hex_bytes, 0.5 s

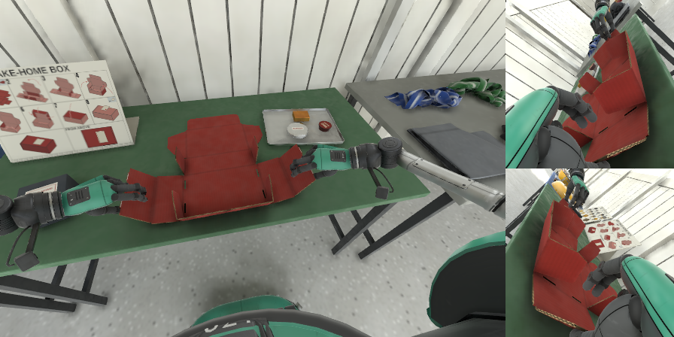R 160 469 367, -45 86 24, -89 -46 -4, 50, tips 15 14 124, 24 79 125, 6 79 125, -9 41 66, -21 39 59. L -314 469 266, 31 86 40, -83 45 -34, 50, tips 15 -14 125, 24 -78 126, 6 -79 125, -10 -40 66, -21 -39 60. Base. Head -11 46. Camera 559, 1 77 64, 100 -2 0

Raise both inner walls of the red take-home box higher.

852B597038CF85B6F9CA680E8A97E17F57877F67FF7887EF7F98007CB8067FE7CE8474A46FA72D8528EE9DF8017FD8078078378027FF82C8088037FC8147FA7FF80A800800800800800
